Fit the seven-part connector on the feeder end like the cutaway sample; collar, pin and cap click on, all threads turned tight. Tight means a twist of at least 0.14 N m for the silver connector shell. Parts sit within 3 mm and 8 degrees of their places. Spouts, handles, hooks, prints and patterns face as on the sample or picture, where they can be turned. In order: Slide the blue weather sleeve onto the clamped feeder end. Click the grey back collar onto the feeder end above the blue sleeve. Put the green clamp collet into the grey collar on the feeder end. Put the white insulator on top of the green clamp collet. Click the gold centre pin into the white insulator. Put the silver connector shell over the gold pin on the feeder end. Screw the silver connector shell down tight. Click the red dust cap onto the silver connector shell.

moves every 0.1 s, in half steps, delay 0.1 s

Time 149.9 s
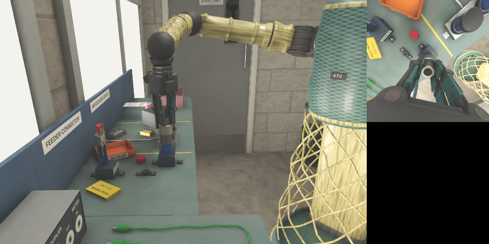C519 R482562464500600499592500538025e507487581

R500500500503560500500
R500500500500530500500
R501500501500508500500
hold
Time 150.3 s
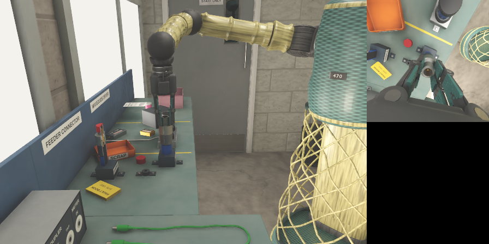C519 R482562464500600500599500511025e507487581

hold
R501500499500500500513
hold
hold
hold
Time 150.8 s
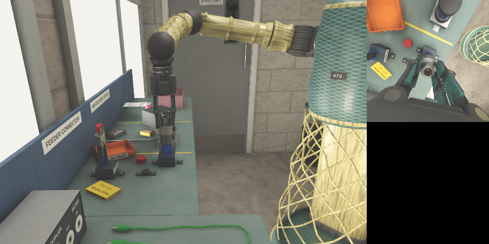C519 R482563464500600500599500511038e507487580

R501498501500490500500
R501498501500464500500
R501498499500438500500
R501500499500416500500e497514500
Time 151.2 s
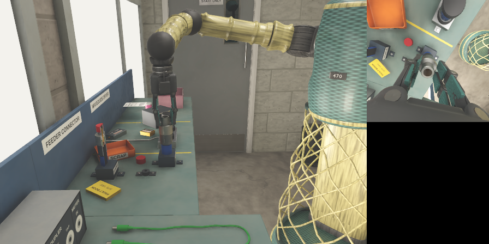C519 R482562465500600500596500529038e507487581

R501500499500402500500
R501500499500398500500
R501498499500396500500
R501498499501398499500e499512501
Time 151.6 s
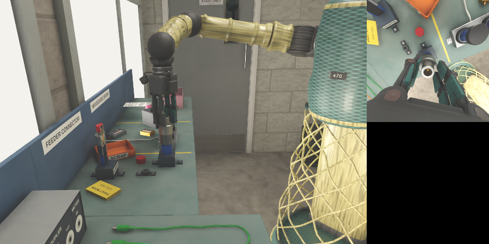C519 R482563464500600500552500586038e506489581

R500498500500398497500
R500500500499396499500
R500500500499396499500
R503498500500398500500
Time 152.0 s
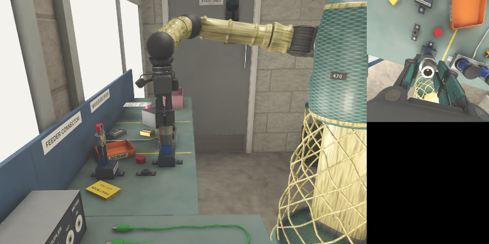C519 R482563464500600500476500597038e506491581

R503498500500398500500e499510501
R501498499500398500500
R500500500499398499500
R501500499499396499500e499510501
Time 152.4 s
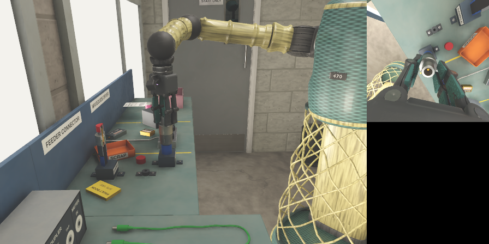C519 R482562464500600500415500553038e506493581

R503500500500396500500
R501500499500398500500
R500498500501398499500e499510499
R500500500501398499500
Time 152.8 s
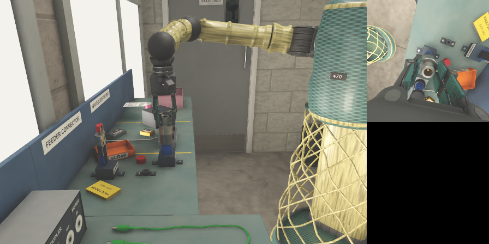C519 R482562464500600500403500478038e506495581

R500500500499398499500
R503500500499398499500
R503498500500398500500
R501500499500398500500e499510499
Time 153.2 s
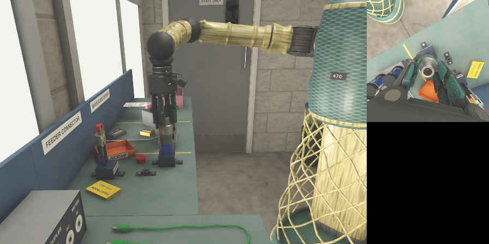C519 R482563465500600500446500416038e506496582

R501500499500396500500
R500500500500398500500
R501496499499398499500
R501498499500398497500e499512499
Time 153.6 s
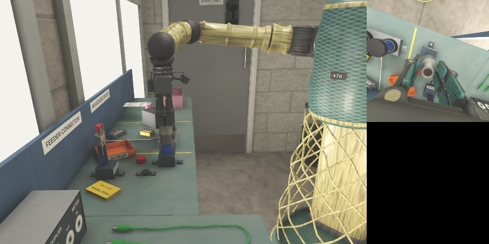C519 R482563464500600500521500402038e505497582

R501500499500398500500
R500502500500400500500
R501498501500414500500
R503498500500432500500
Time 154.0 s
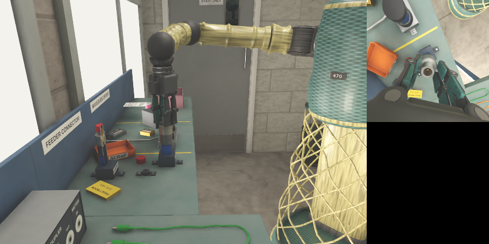C519 R482563464500600500582500443038e505498582

R501498499500460500500
R501500499
hold
hold
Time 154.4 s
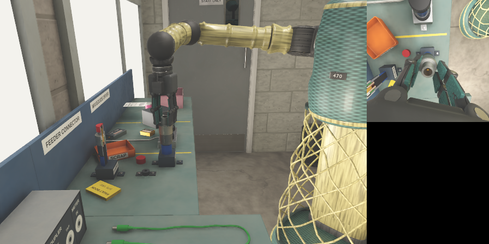C519 R482563464500600500594500465038e505498582

R501498499500500500462
hold
hold
hold
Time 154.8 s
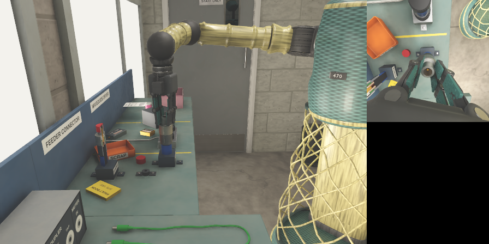C519 R482562464500600500594500465025e505498582

R503500500500506500500
R503500500500526500500
R503500500500552500500e500504503
R503500500501576501500
